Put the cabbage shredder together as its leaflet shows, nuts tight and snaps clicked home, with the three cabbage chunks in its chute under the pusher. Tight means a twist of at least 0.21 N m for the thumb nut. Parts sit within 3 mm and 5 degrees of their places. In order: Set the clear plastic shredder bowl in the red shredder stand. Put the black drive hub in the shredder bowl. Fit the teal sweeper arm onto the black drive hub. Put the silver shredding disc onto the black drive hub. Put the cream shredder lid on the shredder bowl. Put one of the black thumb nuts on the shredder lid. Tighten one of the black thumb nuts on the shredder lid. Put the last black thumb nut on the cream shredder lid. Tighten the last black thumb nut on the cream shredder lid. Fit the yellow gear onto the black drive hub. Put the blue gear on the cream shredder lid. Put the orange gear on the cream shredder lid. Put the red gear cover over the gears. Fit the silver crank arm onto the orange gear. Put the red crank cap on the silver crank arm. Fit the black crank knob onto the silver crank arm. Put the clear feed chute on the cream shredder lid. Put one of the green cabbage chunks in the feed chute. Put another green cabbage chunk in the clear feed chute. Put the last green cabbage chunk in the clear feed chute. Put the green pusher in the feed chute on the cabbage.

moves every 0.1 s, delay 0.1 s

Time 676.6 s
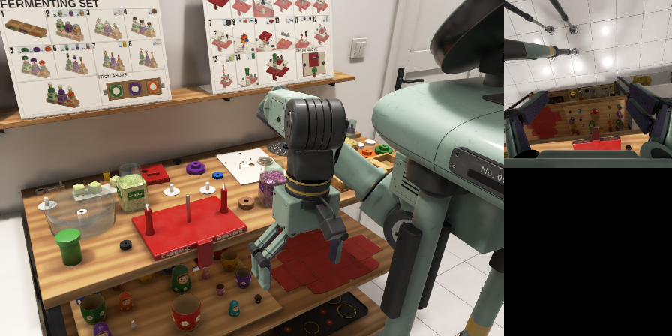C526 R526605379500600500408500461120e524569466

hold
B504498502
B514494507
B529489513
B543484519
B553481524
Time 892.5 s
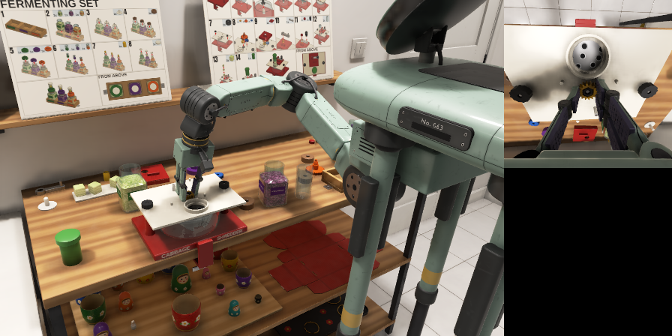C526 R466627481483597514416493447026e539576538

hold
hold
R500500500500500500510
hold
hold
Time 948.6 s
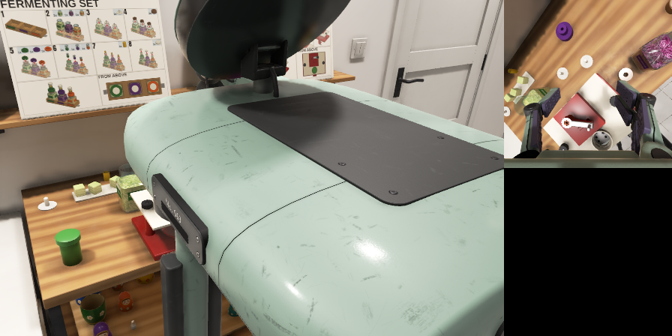C526 R480605511491594533595518474091e566582467

B516454501
B517454501
B517455501
B516456501
B515457500
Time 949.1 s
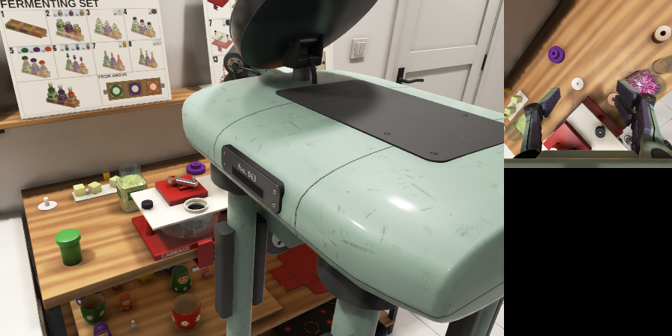C526 R494605529491594533595518475091e578582483

B515459500
B515461500
B513465501
B511468501
B510472501
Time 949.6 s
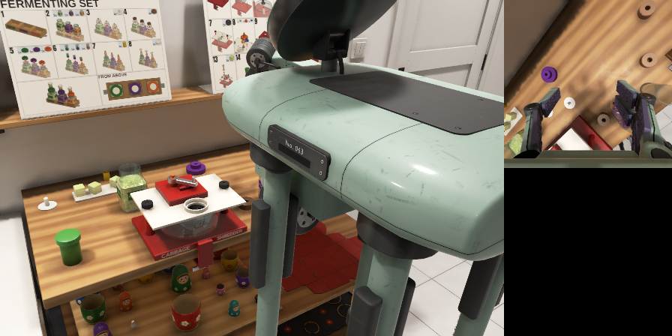C526 R507605546491594533595518475091e592582500

B509476500
B507481500
B505485500
B504490500
hold
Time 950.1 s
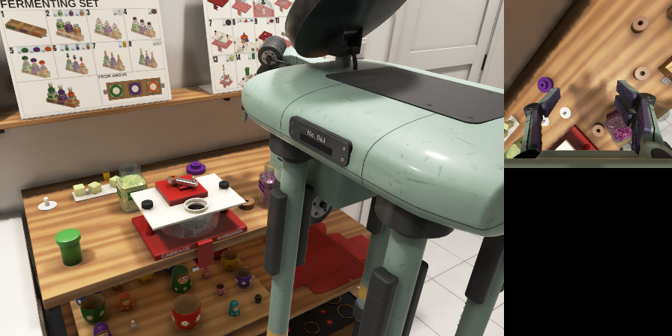C526 R514605554491594533595518475091e599582510

hold
hold
hold
hold
hold
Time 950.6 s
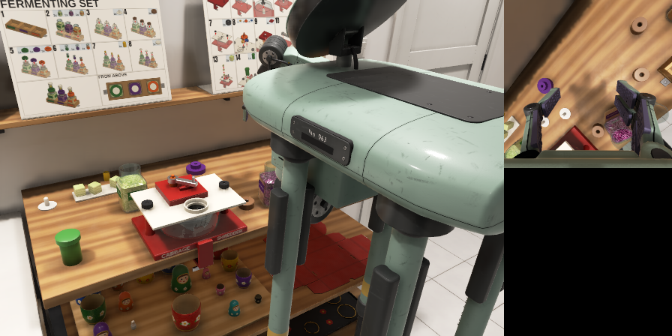C526 R514605555491594533595518475091e600582511

hold
B500499500
B500494500
B500486500
B500477499
B500469499
